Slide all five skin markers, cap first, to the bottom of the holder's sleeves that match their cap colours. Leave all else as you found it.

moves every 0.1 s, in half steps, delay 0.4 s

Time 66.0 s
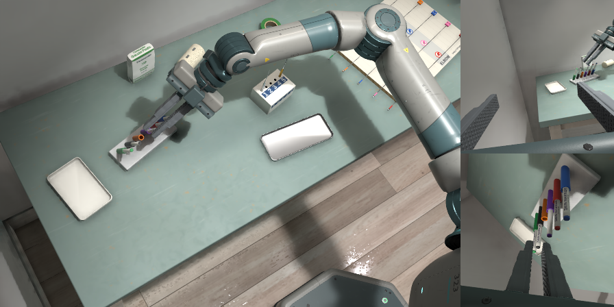C564 R494753382437568463577549458015e619706428 L503727239448509585586504552128e583788157

hold
hold
hold
hold
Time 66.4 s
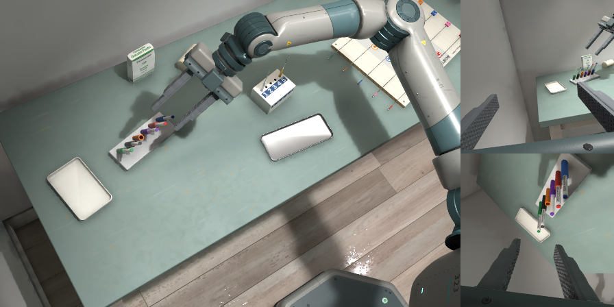C564 R502739382437569463577549459056e626700430 L503727239448509585586504552128e583788157

R502496499
hold
hold
hold
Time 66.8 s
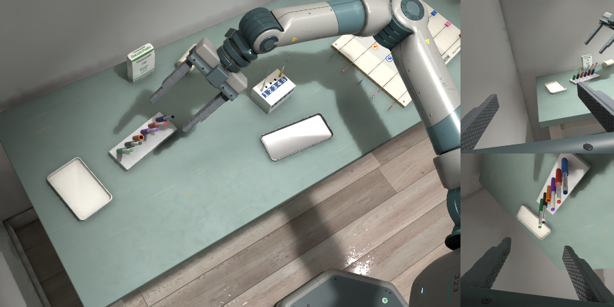C564 R503736382437569464577549459084e627699430 L503727239448509585586504552128e583788157

hold
hold
hold
hold
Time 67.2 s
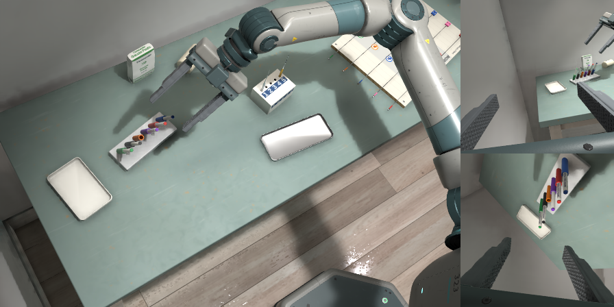C564 R503736382437568463577549459084e627698430 L503727239448509585586504552128e583788157

hold
hold
hold
hold
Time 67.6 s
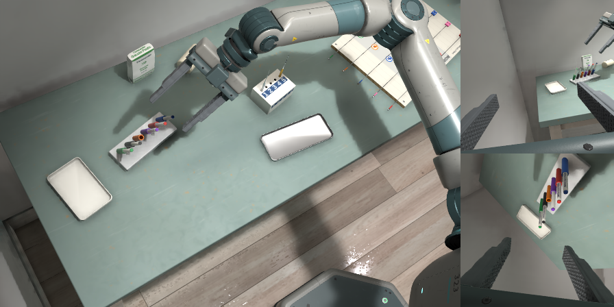C564 R503736382437568463577549459084e627698430 L503727239448509585586504552128e583788157

done
